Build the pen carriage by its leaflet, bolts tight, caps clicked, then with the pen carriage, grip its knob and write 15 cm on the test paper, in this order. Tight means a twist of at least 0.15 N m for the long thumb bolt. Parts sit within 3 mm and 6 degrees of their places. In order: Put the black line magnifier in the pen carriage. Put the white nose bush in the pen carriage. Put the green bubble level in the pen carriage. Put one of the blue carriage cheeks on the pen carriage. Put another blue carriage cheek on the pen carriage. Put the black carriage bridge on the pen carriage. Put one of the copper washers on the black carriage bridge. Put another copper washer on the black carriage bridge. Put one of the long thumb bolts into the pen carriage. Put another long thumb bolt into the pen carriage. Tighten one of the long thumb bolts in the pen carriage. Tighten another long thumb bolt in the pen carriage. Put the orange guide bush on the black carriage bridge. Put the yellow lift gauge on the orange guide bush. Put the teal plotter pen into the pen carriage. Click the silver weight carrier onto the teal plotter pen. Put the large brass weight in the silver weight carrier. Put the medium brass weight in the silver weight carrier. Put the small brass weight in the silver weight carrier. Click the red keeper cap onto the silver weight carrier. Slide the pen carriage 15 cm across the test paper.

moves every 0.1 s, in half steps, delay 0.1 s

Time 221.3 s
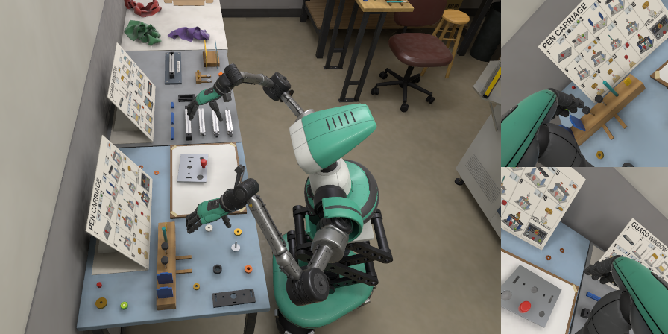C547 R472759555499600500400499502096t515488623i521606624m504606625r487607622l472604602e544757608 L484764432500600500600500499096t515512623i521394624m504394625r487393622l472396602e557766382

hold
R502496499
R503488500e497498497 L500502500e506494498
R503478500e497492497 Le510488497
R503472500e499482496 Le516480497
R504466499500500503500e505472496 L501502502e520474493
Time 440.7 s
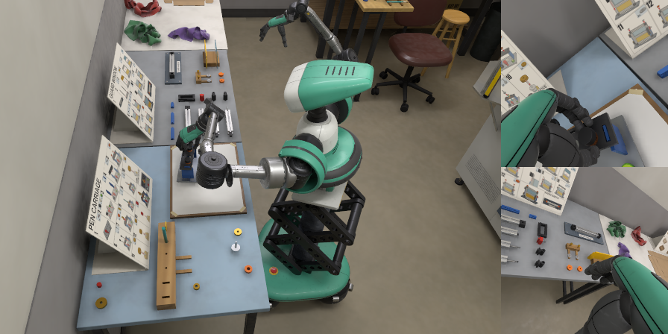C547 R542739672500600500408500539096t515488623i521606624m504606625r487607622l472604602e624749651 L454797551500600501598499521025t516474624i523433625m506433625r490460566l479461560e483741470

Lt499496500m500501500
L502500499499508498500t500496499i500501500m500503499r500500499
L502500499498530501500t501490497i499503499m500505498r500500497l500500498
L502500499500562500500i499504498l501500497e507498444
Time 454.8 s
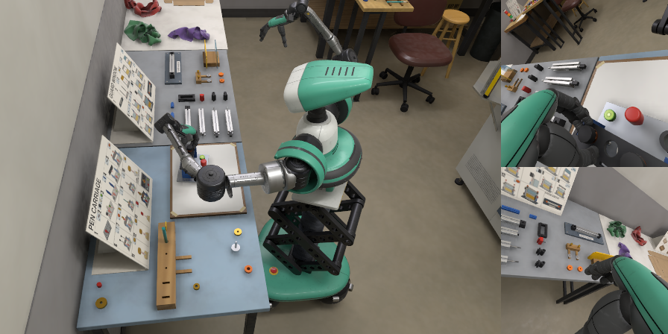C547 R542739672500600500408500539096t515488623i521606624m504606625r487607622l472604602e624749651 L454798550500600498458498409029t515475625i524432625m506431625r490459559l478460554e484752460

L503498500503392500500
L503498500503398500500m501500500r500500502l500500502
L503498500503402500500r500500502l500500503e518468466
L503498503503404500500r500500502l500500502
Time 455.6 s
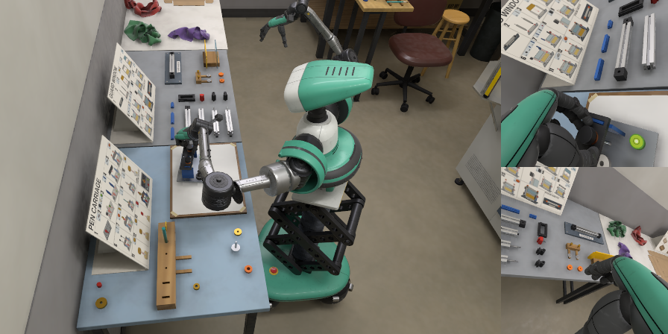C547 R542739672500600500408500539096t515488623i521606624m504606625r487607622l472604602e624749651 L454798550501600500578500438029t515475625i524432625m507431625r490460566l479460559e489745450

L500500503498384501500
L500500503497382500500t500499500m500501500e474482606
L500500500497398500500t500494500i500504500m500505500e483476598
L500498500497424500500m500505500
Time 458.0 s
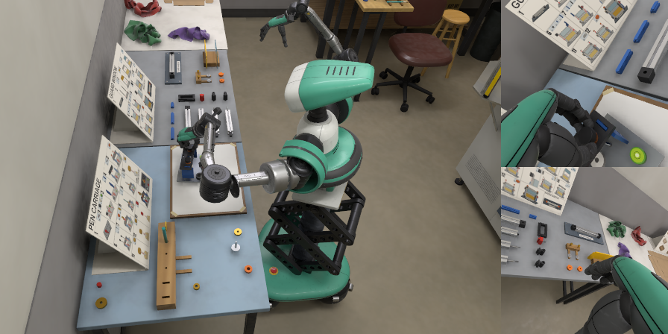C547 R542739672500600500408500539096t515488623i521606624m504606625r487607622l472604602e625749651 L454798551499600500590501457017t514469624i524438625m506438625r490457556l478459551e487742455

L500508500499556498500t503470488i497513495r499499499
L500508500500556497500i497514495
L499510498502554499500
L499510498500554500500
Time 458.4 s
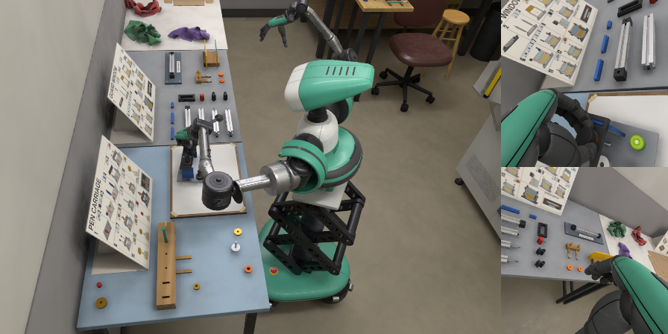C547 R542739672500600500408500539096t515488623i521606624m504606625r487607622l472604602e625749651 L454798551500600500568500427016t514469624i523438625m505438625r490457556l478458551e489745450

L499510498500556500500
L499508498500556500500
L499510498500556500500
L499510498499554498500
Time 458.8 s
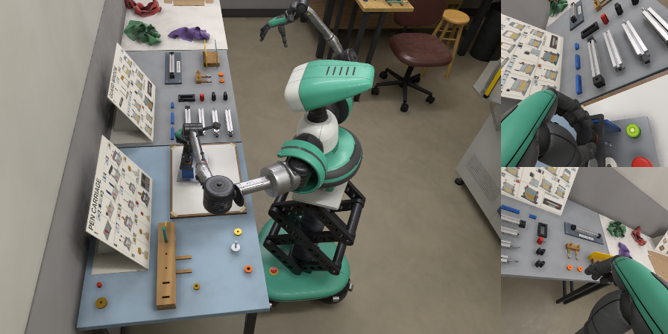C547 R542739672500600500408500539096t515488623i521606624m504606625r487607622l472604602e625749651 L455798551499600500536500407016t514469624i523438625m505438625r489457556l478458551e489747448

L497510500499554498500
L497510500499556498500
L497510500500556500500
L497510500500556500500
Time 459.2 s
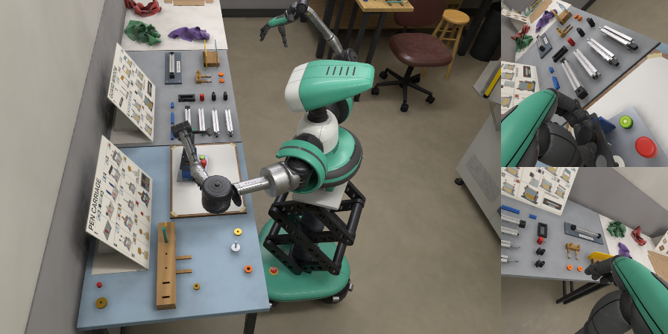C547 R542739672500600500408500539096t515488623i521606624m504606625r487607622l472604602e625749651 L455798551499600500494500400016t514469624i523438625m505438625r489457556l478458551e487751452

L497510500499556498500
L497510500499556498500
L497510500499556498500
L499510498499556498500
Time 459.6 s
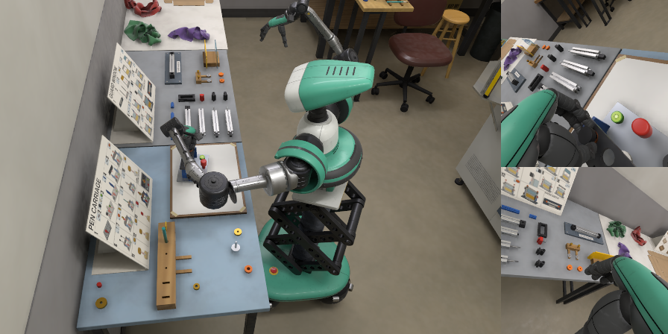C547 R542739672500600500408500539096t515488623i521606624m504606625r487607622l472604602e625749651 L455798550499600500461500408016t515469624i523438625m505438625r489457556l478458551e485753457

L499510498499556498500
L500510500500556500500
L500510500498556501500
L500510500497556500500
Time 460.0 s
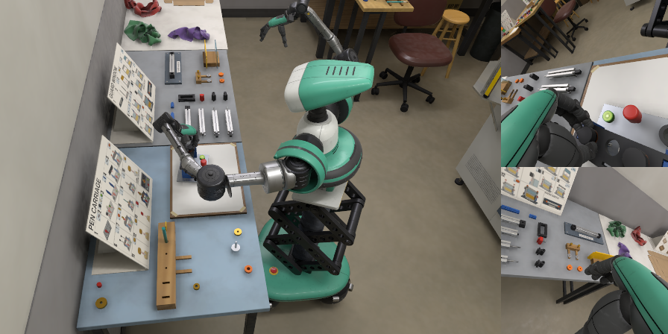C547 R542739672500600500408500539096t515488623i521606624m504606625r487607622l472604602e625749651 L454798551499600501426500432016t515469624i523437625m505438625r489457556l478458551e482755469

L500510500497558500500t500471488i498515495
L500510500497558500500
L499510498497556500500
L499510498499552498500
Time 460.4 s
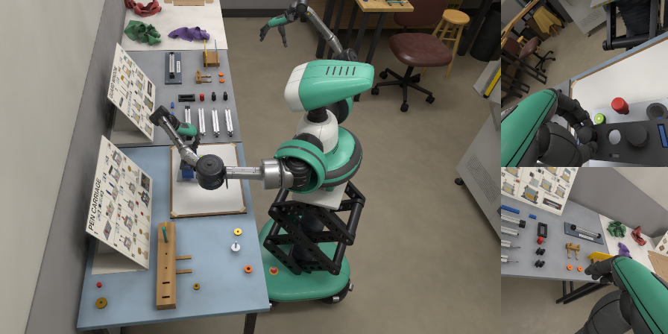C547 R542739672500600500408500539096t515488623i521606624m504606625r487607622l472604602e625749651 L454798551500600501406500465016t516468624i523437625m505438625r489457556l478458551e481755482

L502508499499534498500
hold
L500510497498504501500
Lt497471488i498516494m501511495
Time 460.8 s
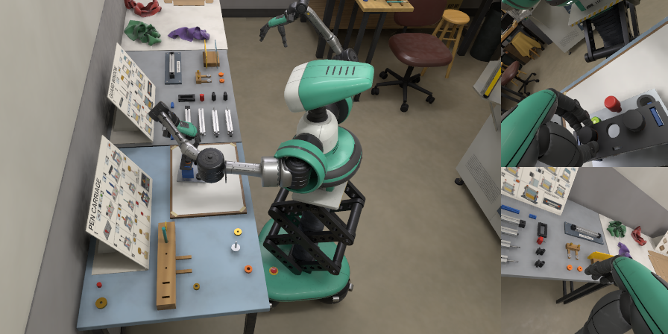C547 R542739672500600500408500539096t515488623i521606624m504606625r487607622l472604602e625749651 L454798551500600501402500479016t517469624i523437625m505439625r489457556l478458551e481755486

L500500500500500500500
hold
hold
Lt496471488
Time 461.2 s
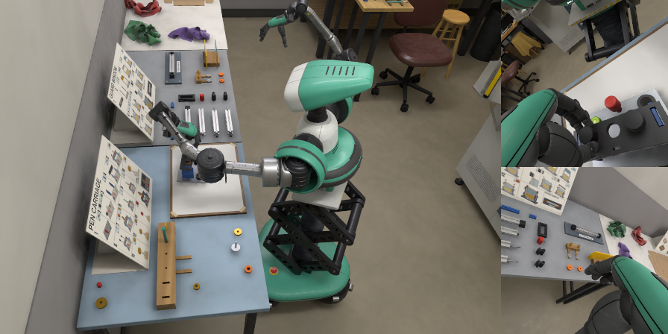C547 R542739672500600500408500539096t515488623i521606624m504606625r487607622l472604602e625749651 L454798551500600501402500478016t517469624i523437625m506438625r489457556l478458551e481755486

hold
Lt497483494i499509497m500506497
L500506497t500498500i500501500m500501500
L500506497500496500500t500501500i500499500m500499500
L500502497497488500500t500501500i500499500m500499500
L500498497499468498500t500502500i500498500m500498500
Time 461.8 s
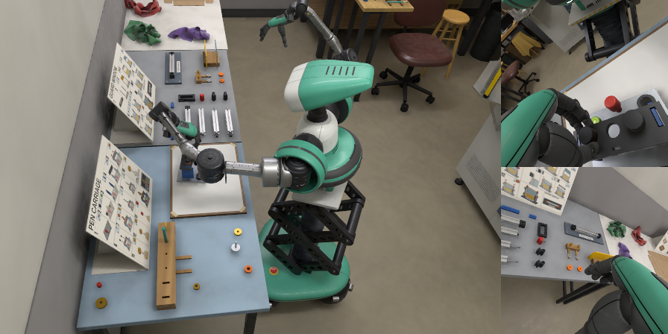C547 R542739672500600500408500539096t515488623i521606624m504606625r487607622l472604602e625749651 L454798551500600501403500477019t517470625i523436625m506437625r489457556l478458551e481755486

L500498497500434500500t500502500i500497500m500498500
L499498496501408502500t499505500i500495500m500495500r500501502l500501502e506506398
L500496497500396500500t499504500r500502506l500501503
L502496499502394499500t499503500i500499500r500501504l501503504
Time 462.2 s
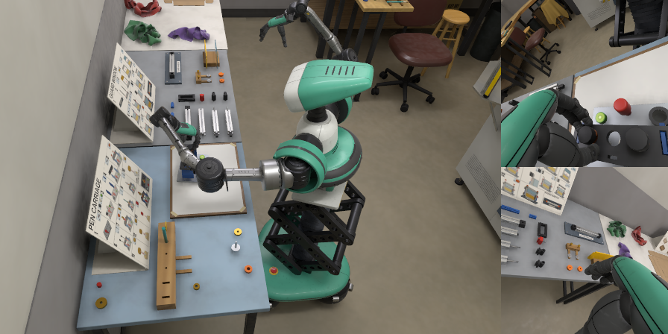C547 R542739672500600500408500539096t515488623i521606624m504606625r487607622l472604602e625749651 L454798550499600499419499442025t517473624i523432625m506434625r489457556l478459551e482757474

L501498502504394499500t499500500r500501506l501501505e524492401
L500498500503394500500r500501505
L502496499503394500500m501500500r501502503l500500503
L503496500503396500500r500500502
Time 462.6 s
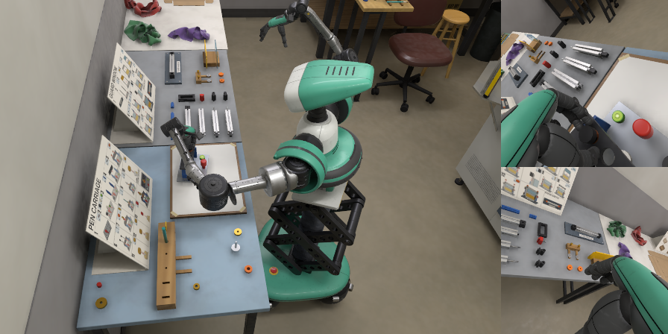C547 R542739672500600500408500539096t515488623i521606624m504606625r487607622l472604602e625749651 L454798550500600499488499401029t515476624i523431625m506431625r490459564l478461557e487754452

L504496502503398500500i501500500r500500501l500500502
L504498502502400499500l501500501e507474486
L503498500500398500500
L501500502500404500500t500495500i500503500m500504500
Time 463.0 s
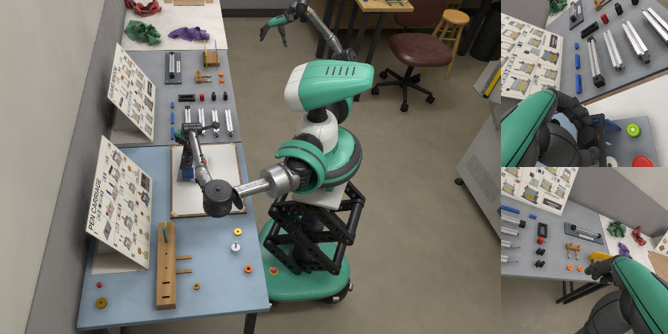C547 R542739672500600500408500539096t515488623i521606624m504606625r487607622l472604602e625749651 L454798550501600500548499412029t515475624i524431625m507431625r490460566l478461559e489751448

L500498503501422502500i500504500
L498498501500446503500t500495500i500504500m500505500
L500498500498472501500t500496500i500504500m500505500
Lt500498499i499500500m499500500
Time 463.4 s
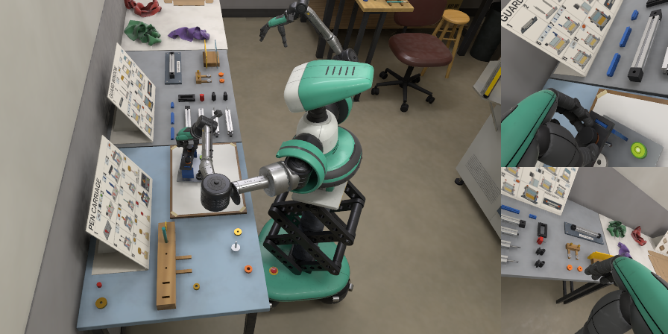C547 R542739672500600500408500539096t515488623i521606624m504606625r487607622l472604602e624749651 L454797550500600501588501453021t515471625i524435625m507436625r490460566l479461559e487749453

L500500500499498498500t501492497i499502499m499502498r500500499l500500499
Lt501486495i499505498m499505497r500500497l500500497
Lt501485496i499507498m500506498l501500497
Lt501490498i499504499m500503499r500500497
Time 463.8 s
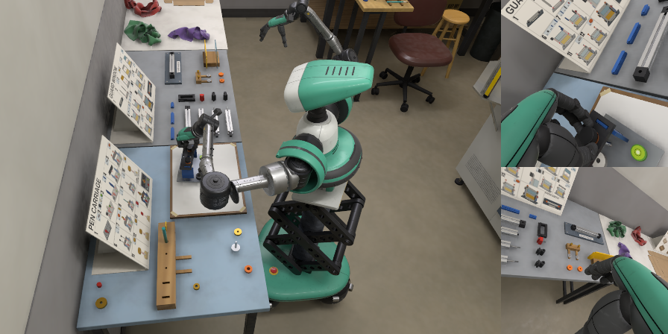C547 R542739672500600500408500539096t515488623i521606624m504606625r487607622l472604602e624749651 L454798550500600500589500455018t515470624i523436625m506437624r490460565l479461558e487749454

Li499505499r500500497l501499498
L500502500t502483495i499508498m500506498l500500498
L500506500500502500500t502480493i499509497m500508497r500500497l500500498
L500508500500514500500t502478492i499511497m500509497l500500498
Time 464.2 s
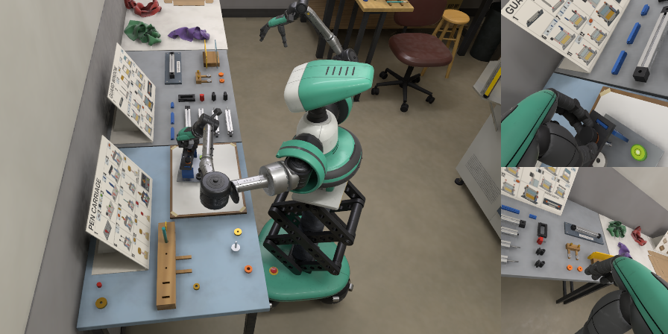C547 R542739672500600500408500539096t515488623i521606624m504606625r487607622l472604602e625749651 L454798550500600500589500454017t515469624i523436625m506437624r490460561l479461555e487749453

L500510500500528500500t503475490i498512496m500510496r500499497l500499498
L500510500500540500500t503472489i498514496m500512496l500499498
L500510500500550500500t502471488i498515495m500512495r500499498
L501508502500554500500r500499498l500499499
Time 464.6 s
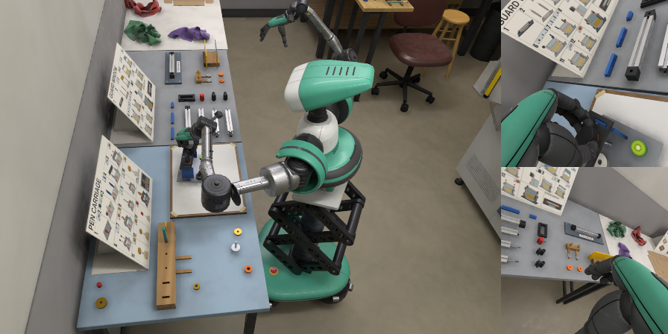C547 R542739671500600500408500539096t515488623i521606624m504606625r487607622l472604602e625749651 L454798550500600500578500438016t518468624i524436625m506439624r490459558l478460552e488750450

L501508502500556500500t498472488l500499499
L501510502500556500500
L501510502500556500500t495472488m500509496r499498499
L503508500500546500500
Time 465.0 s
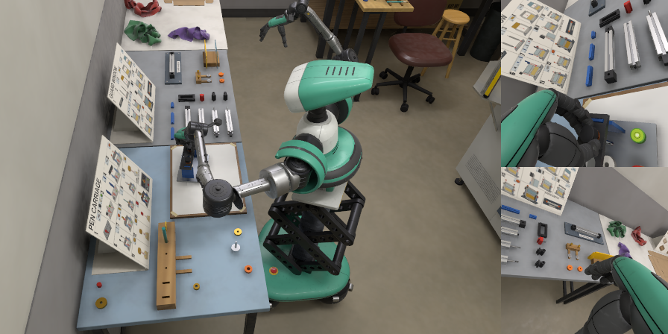C547 R542739672500600500408500539096t515488623i521606624m504606625r487607622l472604602e625749651 L454798550499600500554500416015t521468624i524436625m506440624r490458556l478459551e489751448

L503508500499532498500t492473489m500508497
L501508502499524498500
L503510500499522498500
L503510500500520500500t490473489
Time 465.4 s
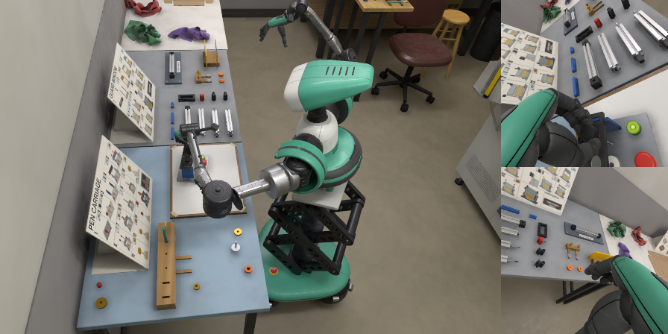C547 R542739672500600500408500539096t515488623i521606624m504606625r487607622l472604602e625749651 L454798550500600500530500405014t522467623i524436625m505441623r490457556l478459551e489753448

L503508500500520500500
L500500500500496500500t489473489i497517494
hold
Lt488473488
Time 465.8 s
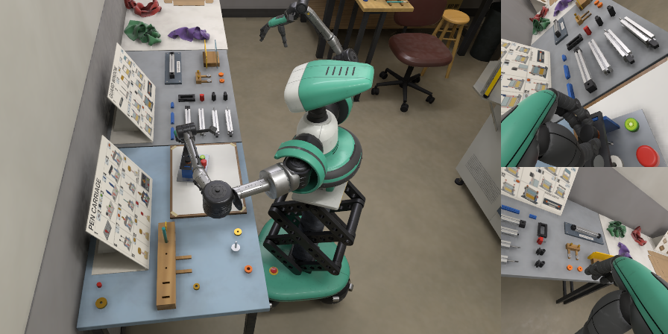C547 R542739672500600500408500539096t515488623i521606624m504606625r487607622l472604602e625749651 L454798550500600500525500403014t522467624i524435625m505441624r490457556l478459551e489753448

L500502500500502500500
hold
L498500501500500500500t488473488
L498500501500494500500
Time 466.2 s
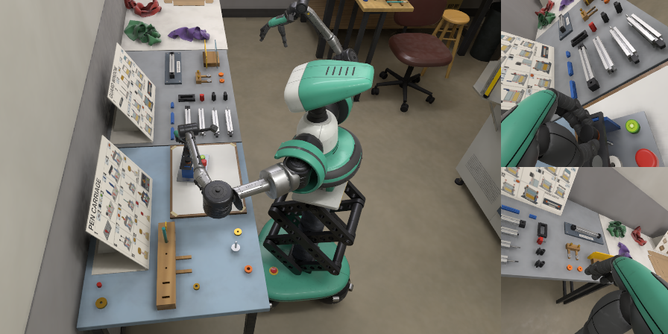C547 R542739672500600500408500539096t515488623i521606624m504606625r487607622l472604602e625749651 L454798550500600500528501404015t520467624i524435625m505440624r490457556l478459551e489753448

L498498501500490500500t492481492i498512496m500506497
L500498500500492500500t502494498i499504499m500502499
Lt514506503i500499500m500498501
Lt514508503i500498500m500496501
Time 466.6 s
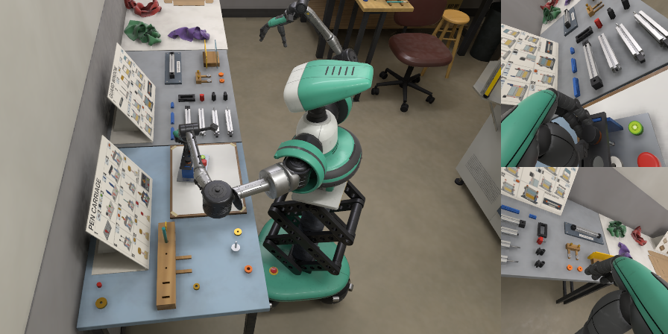C547 R542739672500600500408500539096t515488623i521606624m504606625r487607622l472604602e624749651 L453798550500600500534500406009t510463622i524436625m506442623r490457556l478459551e489753448

L506498500t508507502i500497500m500495501
Lt504505500i500496500m500496500
Lt501507500i500495500m500493500r500501502l500501501
Lt499508500i500497500m500494501r500502504l500501503
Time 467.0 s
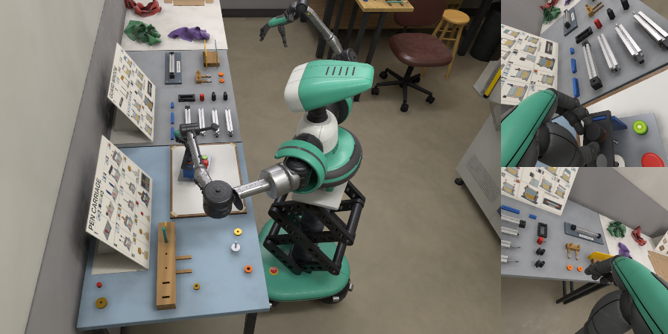C547 R542739672500600500408500539096t515488623i521606624m504606625r487607622l472604602e625749651 L454798550500600500533500406024t519472624i524431625m506436624r490457556l478459551e489753448

Lt497505501i500499500m500495501r501503505
Lt497502501r500501506l501501505
L500496500t498499500m501499500r500500504
L500488500t499499500r500500504l500500503
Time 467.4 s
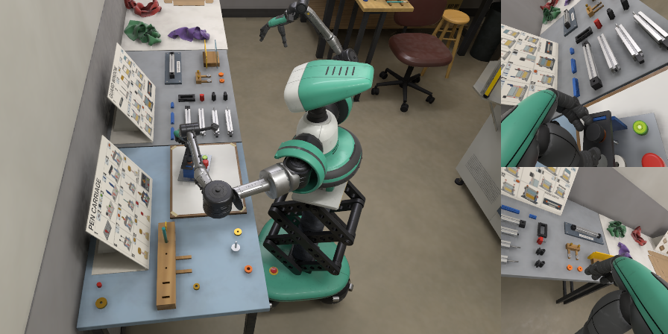C547 R542739672500600500408500539096t515488623i521606624m504606625r487607622l472604602e625749651 L454798550500600500533500406031t516477625i524430625m506431625r490459563l478460556e489753448

L500474500l500500502
L500460500r500500502
L500452500
L499458498r500500501l501500501
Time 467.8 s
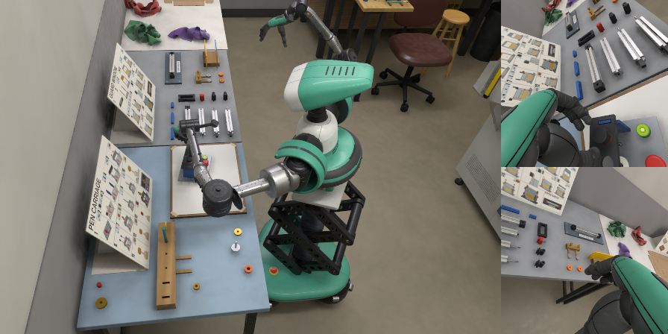C547 R542739672500600500408500539096t515488623i521606624m504606625r487607622l472604602e625749651 L454791550500600500533500406031t515476624i524430625m507431625r490459565l478460558e489751448

L499468498
L500484500499500498500
L500494500l500501501
hold
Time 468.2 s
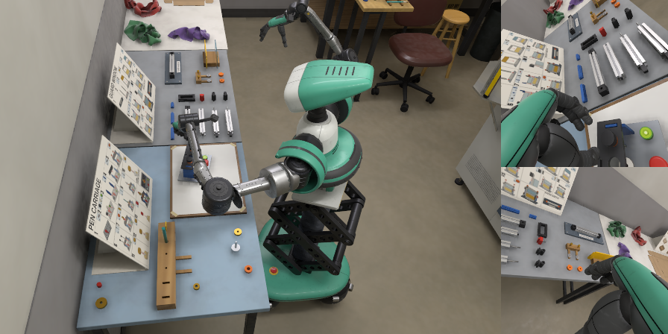C547 R542739672500600500408500539096t515488623i521606624m504606625r487607622l472604602e625749651 L454787550500600500533500406031t515476624i524430625m507431625r490460566l479460559e489750448

hold
hold
B497499505
B489495519
B478490538
